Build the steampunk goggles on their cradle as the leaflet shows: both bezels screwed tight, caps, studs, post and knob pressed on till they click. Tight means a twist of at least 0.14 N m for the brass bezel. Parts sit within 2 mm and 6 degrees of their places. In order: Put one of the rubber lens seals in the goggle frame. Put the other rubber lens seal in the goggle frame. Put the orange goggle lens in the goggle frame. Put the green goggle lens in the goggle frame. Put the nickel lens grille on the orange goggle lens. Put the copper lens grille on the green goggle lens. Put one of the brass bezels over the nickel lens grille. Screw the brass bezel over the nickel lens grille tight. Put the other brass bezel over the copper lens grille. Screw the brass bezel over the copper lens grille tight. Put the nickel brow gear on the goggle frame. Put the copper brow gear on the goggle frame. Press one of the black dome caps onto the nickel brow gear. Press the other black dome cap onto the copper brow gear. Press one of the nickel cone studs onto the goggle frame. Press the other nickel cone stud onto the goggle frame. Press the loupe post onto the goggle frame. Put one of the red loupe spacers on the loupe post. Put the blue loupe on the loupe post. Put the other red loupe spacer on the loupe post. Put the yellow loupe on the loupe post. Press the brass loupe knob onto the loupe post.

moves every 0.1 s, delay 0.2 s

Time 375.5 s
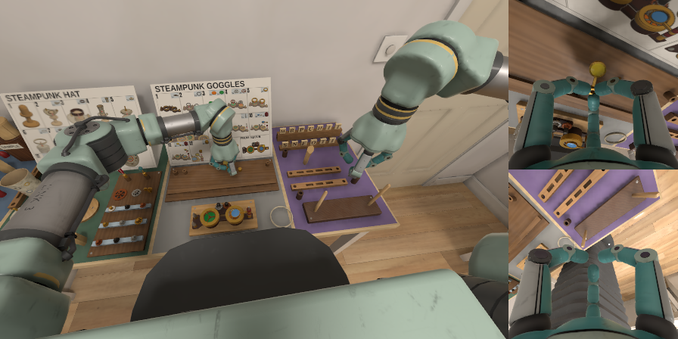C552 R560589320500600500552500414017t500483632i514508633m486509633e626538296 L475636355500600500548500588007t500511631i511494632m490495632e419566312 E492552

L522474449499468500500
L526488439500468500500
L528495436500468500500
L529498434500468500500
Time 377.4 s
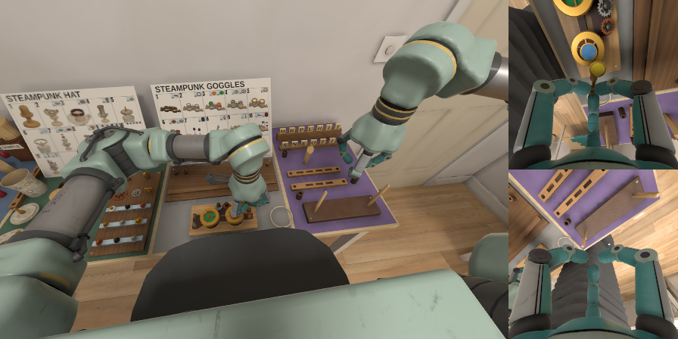C552 R560589320500600500552500414017t500483632i514508633m486509633e626538297 L495623311500600500460500592007t500511632i511494632m490495632e426572313 E492552

hold
L499505500500506499500
L500510500500512499500
L500514500500515500500
L500512500501514500500
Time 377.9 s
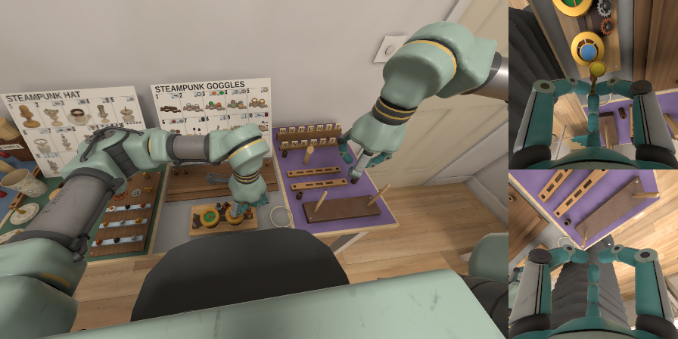C552 R560589320500600500552500414017t500483632i514508633m486509633e626538297 L495623312500600500461500592007t500511632i511494632m490495632e426573313 E492552

L500508499501509500500
Li490507492m511504493
hold
hold
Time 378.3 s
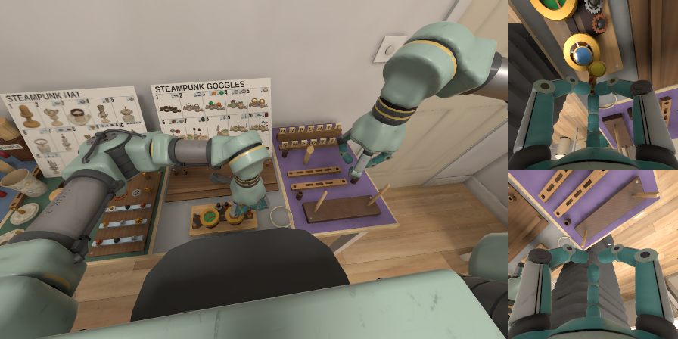C552 R560589320500600500552500414017t500483632i514508633m486509633e626538297 L496628312500600500475500597007t500511632i511494632m490495632e426574313 E492552

L499499499
hold
L499501499
L499506499
L499507499
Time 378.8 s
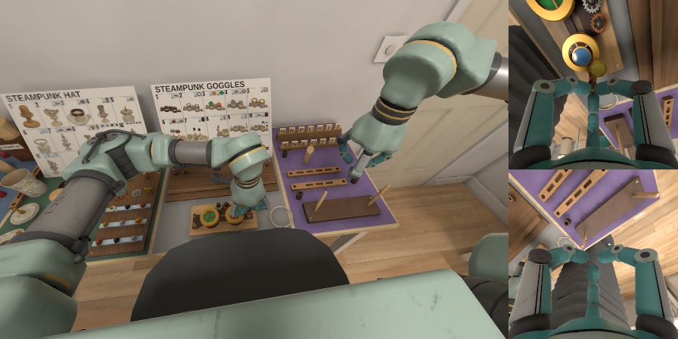C552 R560589320500600500552500414017t500483632i514508633m486509633e626538297 L496628312500600500477500597007t500511632i511494632m490495632e426574313 E492552

L499506499
hold
hold
hold
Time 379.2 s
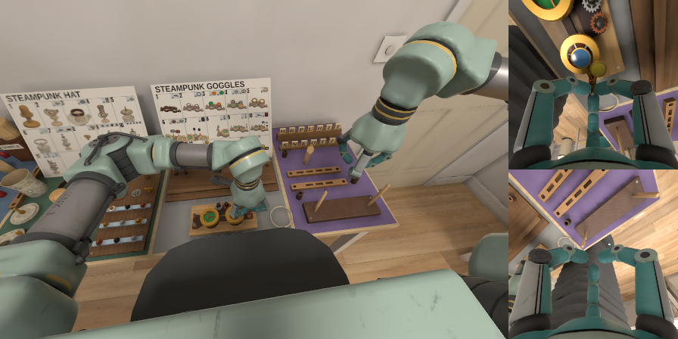C552 R560589320500600500552500414017t500483632i514508633m486509633e626538297 L496630312500600500477500597007t500511632i511494632m490495632e426575312 E492552

hold
hold
Lt500496498i492505494m508503495
Lt500499499i497502498m503501498
Lt500501500i501500500m499500500
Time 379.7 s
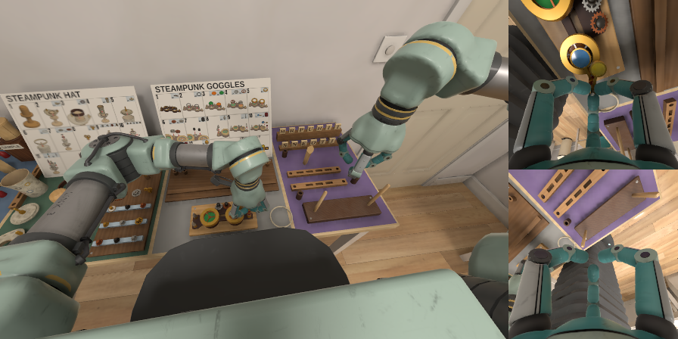C552 R560589320500600500552500414017t500483632i514508633m486509633e626538297 L496630312500600500477500597007t500511632i511494632m490495632e425575312 E492552

Lt500502500i502499500m498499500
Lt500503500i503498500m497498500
Lt500503500i503498500m497498500
Lt500503500
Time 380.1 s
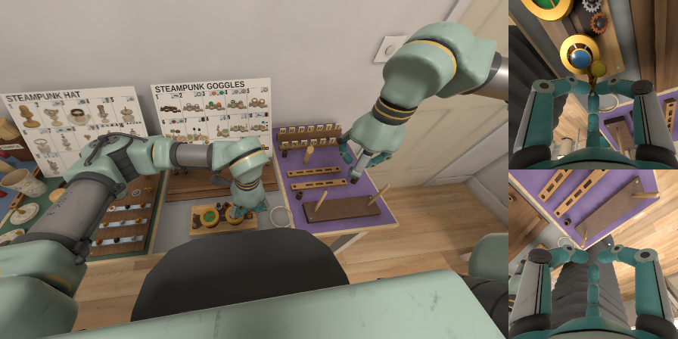C552 R560589320500600500552500414017t500483632i514508633m486509633e626538297 L496630312500600500477500597010t500512632i512493632m489494633e425575312 E492552

Li501499500
Lt500502500m499499500
hold
hold
Lt500508500i507496500m493496500
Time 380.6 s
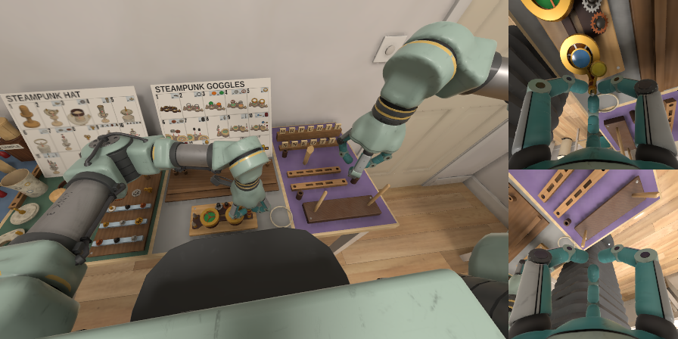C552 R560589320500600500552500414017t500483632i514508633m486509633e626538297 L496630312500600500477500597018t500516632i515491632m485492633e425575312 E492552

Lt500509500i508496500m492495500
hold
hold
hold
hold
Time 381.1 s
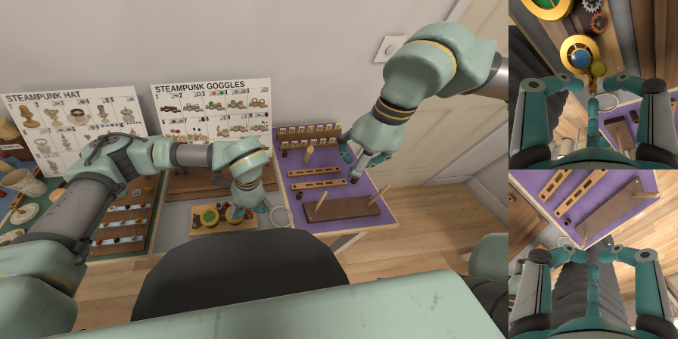C552 R560589320500600500552500414017t500483632i514508633m486509633e626538297 L496630312500600500477500597033t500525632i521488632m479488633e425575312 E492552

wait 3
L499501499500499500500
L498503498500497500500e499507498
L498505498500495500500e499511497
L498505498500493500500e499510497
L498503499500491500500
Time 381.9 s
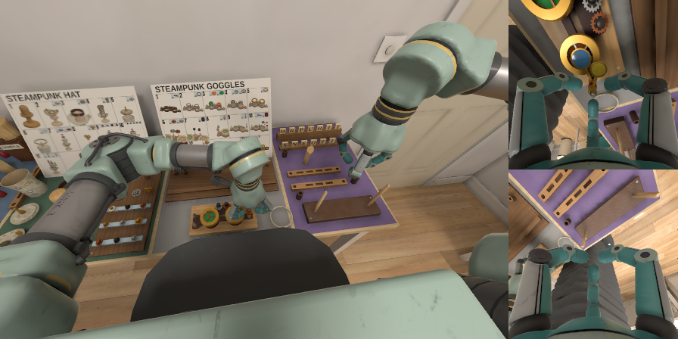C552 R560589320500600500552500414017t500483632i514508633m486509633e626538297 L495631312500600500476500597036t500526632i523487632m477487633e425576312 E492552

L499501499500491500500
L499500499500491500500
L499500499500492500500
L499499499500492500500
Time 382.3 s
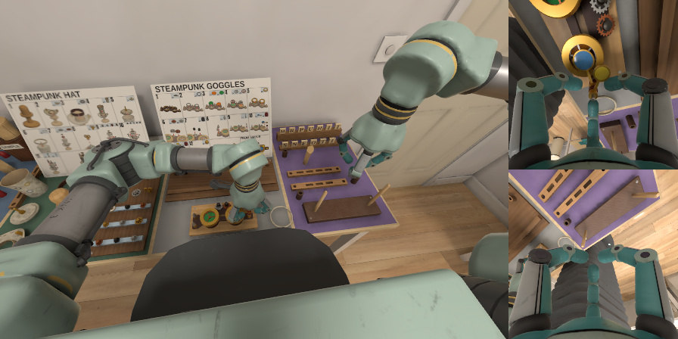C552 R560589320500600500552500414017t500483632i514508633m486509633e626538297 L495632312500600500467500594036t500526632i523487632m477487633e425579311 E492552

L499499499500493500500e499499500
hold
hold
hold
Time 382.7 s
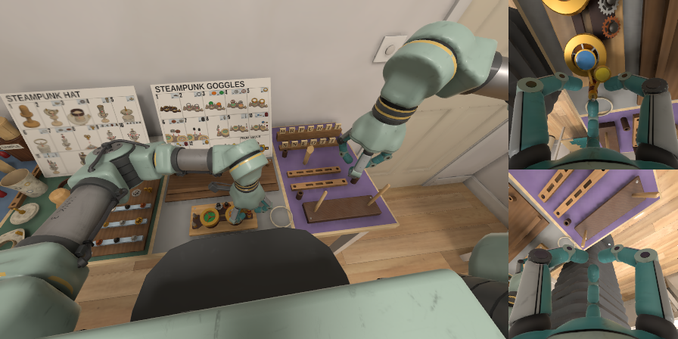C552 R560589320500600500552500414017t500483632i514508633m486509633e626538297 L495633312500600500459500591036t500526632i523487632m477487633e425579311 E492552

hold
R492499502t500498501i502501500m498501500
R484499507 L500497499
R469503515i501501500 L499490499
